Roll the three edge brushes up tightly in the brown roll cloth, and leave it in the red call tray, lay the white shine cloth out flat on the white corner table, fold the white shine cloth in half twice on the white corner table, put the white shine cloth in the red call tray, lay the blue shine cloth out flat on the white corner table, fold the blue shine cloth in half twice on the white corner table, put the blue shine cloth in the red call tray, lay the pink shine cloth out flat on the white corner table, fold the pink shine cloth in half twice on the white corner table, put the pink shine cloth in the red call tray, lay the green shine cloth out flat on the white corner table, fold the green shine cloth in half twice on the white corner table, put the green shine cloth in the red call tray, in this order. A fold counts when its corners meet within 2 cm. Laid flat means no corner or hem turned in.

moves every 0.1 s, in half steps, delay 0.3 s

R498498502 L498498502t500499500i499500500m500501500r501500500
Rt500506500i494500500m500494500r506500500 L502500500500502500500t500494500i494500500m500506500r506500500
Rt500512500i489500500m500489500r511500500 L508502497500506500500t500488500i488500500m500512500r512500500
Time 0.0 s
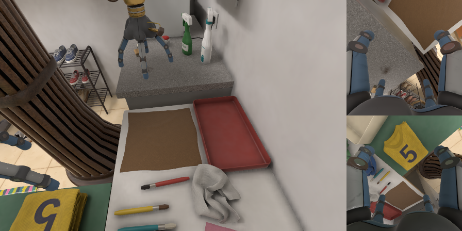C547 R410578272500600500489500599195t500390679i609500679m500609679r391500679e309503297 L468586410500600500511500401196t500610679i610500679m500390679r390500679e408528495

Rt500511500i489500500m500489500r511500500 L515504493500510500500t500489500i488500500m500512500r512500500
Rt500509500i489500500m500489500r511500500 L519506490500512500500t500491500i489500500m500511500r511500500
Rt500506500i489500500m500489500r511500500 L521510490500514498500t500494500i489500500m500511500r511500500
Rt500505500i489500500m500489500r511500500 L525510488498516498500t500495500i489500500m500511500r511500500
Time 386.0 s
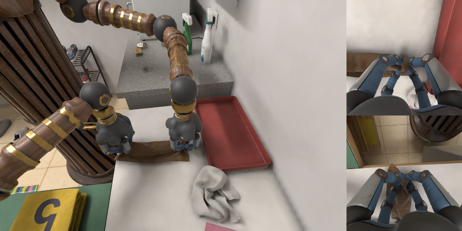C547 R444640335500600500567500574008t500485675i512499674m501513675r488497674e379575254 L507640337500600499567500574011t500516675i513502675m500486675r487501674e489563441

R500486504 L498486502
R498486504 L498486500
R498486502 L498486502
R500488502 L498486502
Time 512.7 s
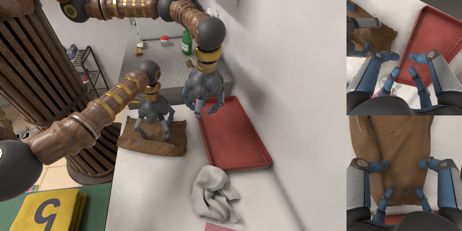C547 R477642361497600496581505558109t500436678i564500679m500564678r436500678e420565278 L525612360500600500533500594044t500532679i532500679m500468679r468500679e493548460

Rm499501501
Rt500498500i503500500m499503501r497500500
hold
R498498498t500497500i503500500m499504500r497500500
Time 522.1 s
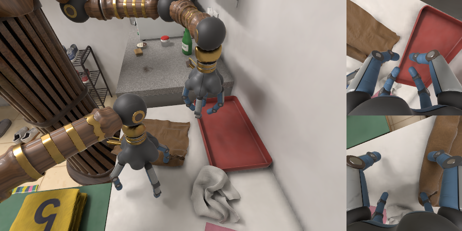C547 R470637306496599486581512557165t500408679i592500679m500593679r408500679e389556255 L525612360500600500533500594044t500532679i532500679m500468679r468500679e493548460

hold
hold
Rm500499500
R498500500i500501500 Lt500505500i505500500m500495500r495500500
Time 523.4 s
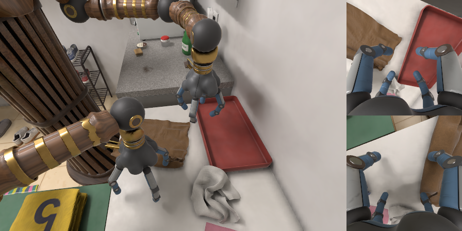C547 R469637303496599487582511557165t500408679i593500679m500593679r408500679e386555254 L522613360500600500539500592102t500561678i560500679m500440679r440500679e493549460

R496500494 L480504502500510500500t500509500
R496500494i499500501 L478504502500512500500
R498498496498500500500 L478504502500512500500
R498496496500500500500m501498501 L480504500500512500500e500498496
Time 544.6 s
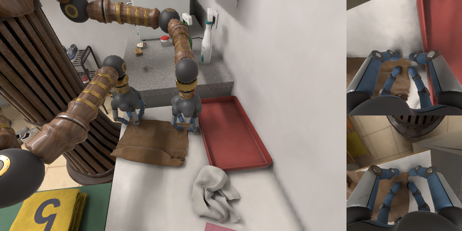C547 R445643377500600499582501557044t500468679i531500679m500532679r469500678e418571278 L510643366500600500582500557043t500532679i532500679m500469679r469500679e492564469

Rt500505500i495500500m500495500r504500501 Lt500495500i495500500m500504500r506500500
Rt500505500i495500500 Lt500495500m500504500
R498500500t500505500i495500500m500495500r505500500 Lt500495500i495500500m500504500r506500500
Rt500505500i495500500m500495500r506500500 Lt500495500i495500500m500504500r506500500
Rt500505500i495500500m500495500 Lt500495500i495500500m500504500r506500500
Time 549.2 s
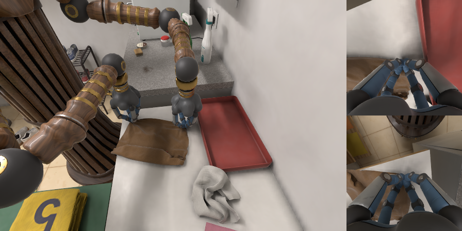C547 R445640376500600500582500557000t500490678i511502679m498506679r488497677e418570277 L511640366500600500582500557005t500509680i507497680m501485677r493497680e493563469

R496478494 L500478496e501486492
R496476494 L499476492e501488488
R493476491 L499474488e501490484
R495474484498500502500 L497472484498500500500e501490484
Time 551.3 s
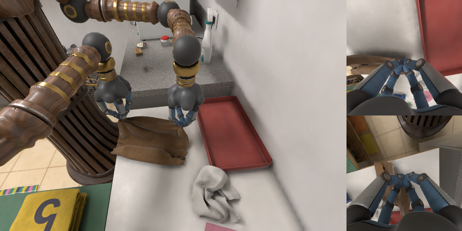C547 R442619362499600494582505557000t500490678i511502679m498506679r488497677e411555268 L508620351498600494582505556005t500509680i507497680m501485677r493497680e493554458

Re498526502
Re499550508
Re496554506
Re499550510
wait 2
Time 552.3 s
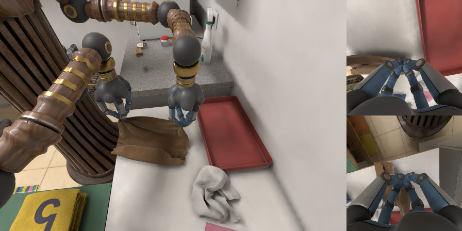C547 R442619362499600494582505557000t500490678i511502679m498506679r488497677e411566270 L508620351498600494582505556005t500509680i507497680m501485677r493497680e493554458

R497492490e491474489 L497492488
R495490482e485466483 L495488482
R494488478e480462480 L494486480
R494484476e478452480 L494482478498498498500
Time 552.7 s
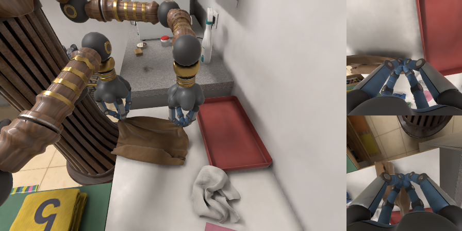C547 R442619361499600493582505557000t500490678i511502679m498506679r488497677e410564269 L508619350498600494582505556005t500509680i507497680m501485677r493497680e493554457

R492484477e476446480 L492482475
R492484475e472458480 L494482474
R492484473 L494484472
R494486470500500500500 L494486470
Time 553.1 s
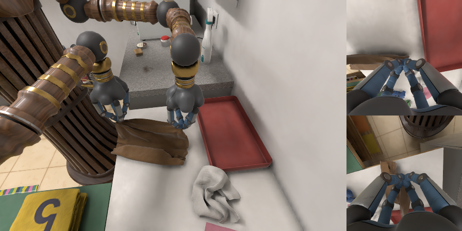C547 R441616355499600493582505557000t500490678i511502679m498506679r488497677e405553264 L507616344499600493582505557005t500509680i507497680m501485677r493497680e492552452

R494488470498500500500 L492488471498500500500
R494490472 L492488473
R494492474 L494490476
R494494476 L494494476
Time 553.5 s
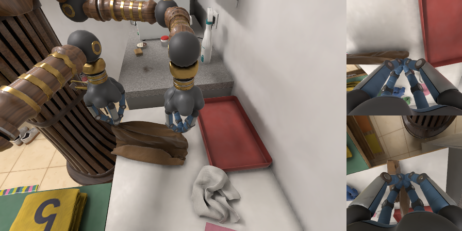C547 R439613349499600493582505557000t500490678i511502679m498506679r488497677e398550259 L506613337499600493582505557005t500509680i507497680m501485677r493497680e491550446

R494496474 L494496474e491494469
R494498472 L492498473
R492496471 L494496472
R492496471 L494496470
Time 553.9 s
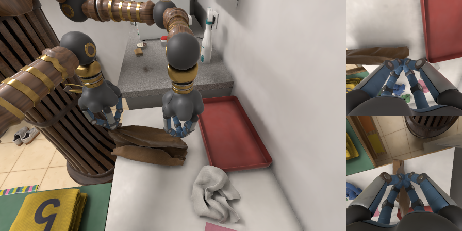C547 R438612342499600493582505557000t500490678i511502679m498506679r488497677e392549256 L505612331498600493582505557005t500509680i507497680m501485677r493497680e490549439

R494498470 L494496470
R494498472 L492498473
R494498474 L492498475
R494498478e475496492 L494498476
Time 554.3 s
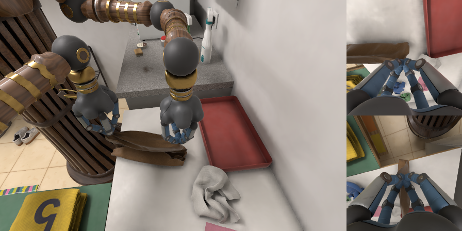C547 R437612335499600493582505557000t500490678i511502679m498506679r488497677e384550252 L504612324498600493582505557005t500509680i507497680m501485677r493497680e487548432

R495496482 L494496480
R495496484 L495496486
R495498490 L497498492
R498498496 L498498496
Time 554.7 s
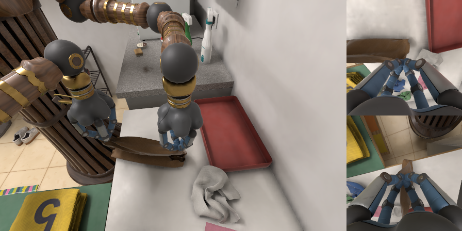C547 R436612330499600493582505557000t500490678i511502679m498506679r488497677e378549250 L503612318498600493582505557005t500509680i507497680m501485677r493497680e485548426

hold
hold
hold
hold
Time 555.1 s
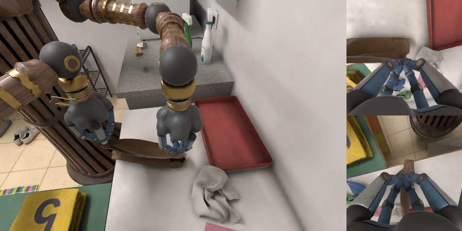C547 R436612328499600493582505557000t500490678i511502679m498506679r488497677e376549249 L502612317499600493582505557005t500509680i507497680m501485677r493497680e484548425

hold
R498498504
hold
hold
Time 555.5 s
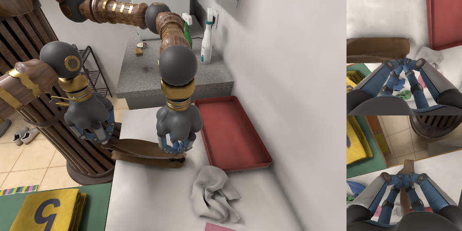C547 R436612328499600493582505557000t500490678i511502679m498506679r488497677e376549249 L502612317499600493582505557005t500509680i507497680m501485677r493497680e484548425

hold
R498496502 L498496502
R498494500 L498494500
R498494498e494488496 L498492498
R498492496e494470496 L496490496e495490484
R498490496e492468497 L496490496
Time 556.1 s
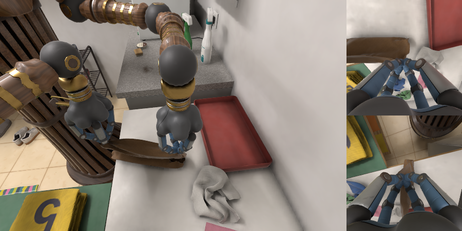C547 R436611328499600493582505557000t500490678i511502679m498506679r488497677e376549249 L502611317499600493582505557005t500509680i507497680m501485677r493497680e484548424

R498490496e490468497 L498488498
R498492496 L498492498
R498490494 L498492496
R498488494 L500486494
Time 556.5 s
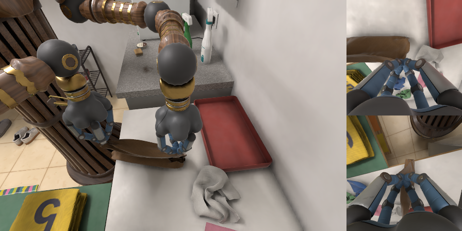C547 R435610326499600493582505557000t500490678i511502679m498506679r488497677e374542249 L502609315499600493582505557005t500509680i507497680m501485677r493497680e484545423

R498490496 L498488496
R498490496 L496490498
R498492498 L496492498
R500494498 L498494498
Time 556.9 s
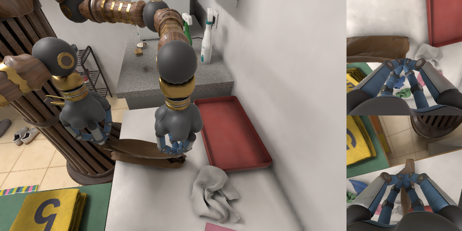C547 R435608325499600493582505557000t500490678i511502679m498506679r488497677e372540248 L502608314499600493582505557005t500509680i507497680m501485677r493497680e483545421

L498496500
R498496500 L498496502
hold
R498498504
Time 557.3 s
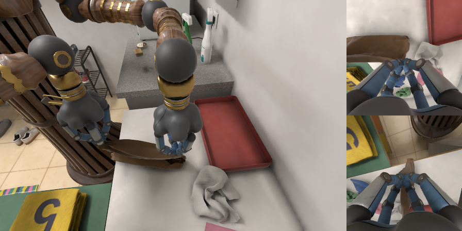C547 R435607324499600493582505557000t500490678i511502679m498506679r488497677e371540248 L502607313499600493582505557005t500509680i507497680m501485677r493497680e482544420

hold
hold
hold
R498498502
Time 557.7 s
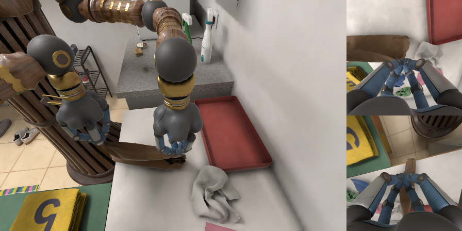C547 R435607324499600493582505557000t500490678i511502679m498506679r488497677e371540248 L502606313499600493582505557005t500509680i507497680m501485677r493497680e482544420

hold
hold
hold
Re500516498
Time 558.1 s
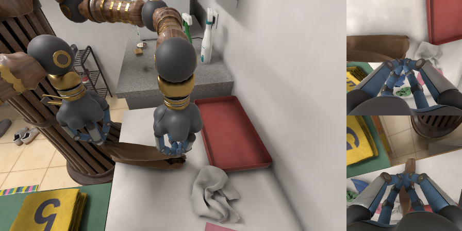C547 R435607324499600493582505557000t500490678i511502679m498506679r488497677e371540248 L502606313499600493582505557005t500509680i507497680m501485677r493497680e482544420

Re502538498
Re508562501
R500498502500500500500e508568503
Re508562505
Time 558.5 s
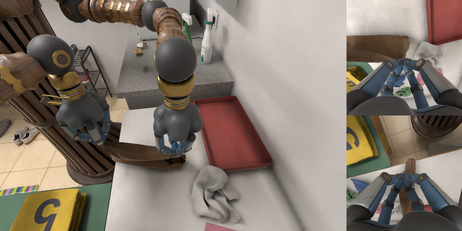C547 R435607324499600493582505557000t500490678i511502679m498506679r488497677e371543248 L502606313499600493582505557005t500509680i507497680m501485677r493497680e482544420

Re511560509
Re511560509
Re509550509
hold
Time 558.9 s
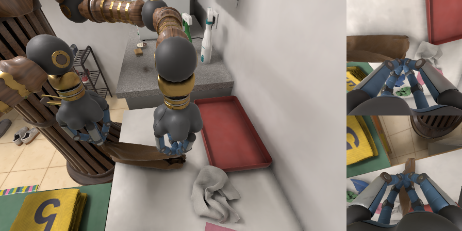C547 R435607323499600494582505557000t500490678i511502679m498506679r488497677e373557249 L502607313499600493582505557005t500509680i507497680m501485677r493497680e482544420

R498498504
hold
hold
hold
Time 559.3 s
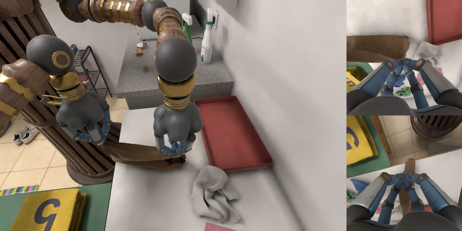C547 R435607323499600493582505557000t500490678i511502679m498506679r488497677e374563250 L502607313499600493582505557005t500509680i507497680m501485677r493497680e482544420

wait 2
R498500496e490496495 L498500496
R495502490e481484491 L497500490498500498500
R495502484502500500500e473480490 L495502484
R494502480e467478489 L495502482496500496500
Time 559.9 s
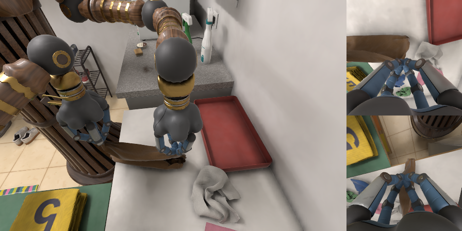C547 R435607323499600493582505557000t500490678i511502679m498506679r488497677e373563250 L502607312499600493582505557005t500509680i507497680m501485677r493497680e482544420

R494504476e461468485 L494504478496500496500
R494504474502500500500e457456485 L496504476496500496500
R492504475e457452487 L496504474494500496500
R492504473e461458491 L494504472494500496500
